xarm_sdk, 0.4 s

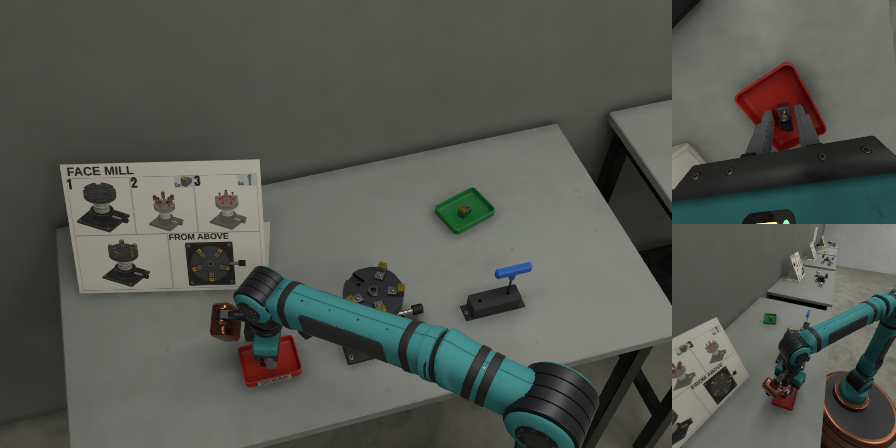R 312 549 919, 0 0 -100, -100 -6 1, 30. Camera -487 310 2374, 62 8 -78, 10 -99 -2
arm.set_servo_cartesian([312.3, 549.3, 918.8, 179.7, -0.1, -86.6])
arm.set_gripper_position(228)

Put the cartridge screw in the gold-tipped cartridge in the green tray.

arm.set_servo_cartesian([313.1, 549.4, 922.9, 179.6, -0.2, -86.6])
arm.set_gripper_position(0)
